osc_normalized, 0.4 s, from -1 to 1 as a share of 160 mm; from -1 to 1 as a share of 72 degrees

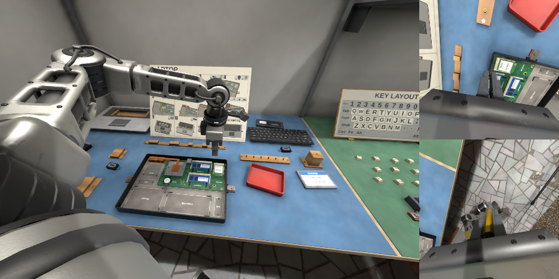R 290 -290 195, 0 0 -100, -39 -92 0, 16. L 432 260 61, 0 -1 -100, -87 -50 0, 4. Base. Head 36 39. Camera 110 50 423, 63 46 -63, 59 -81 0

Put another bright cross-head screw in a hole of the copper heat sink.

[0.000, 0.000, 0.000, 0.000, 0.000, 0.000, 1.00, -0.369, 0.431, 0.017, 0.000, 0.000, 0.000, 0.99, 0.000, 0.000, 0.000, 0.000, 0.000]
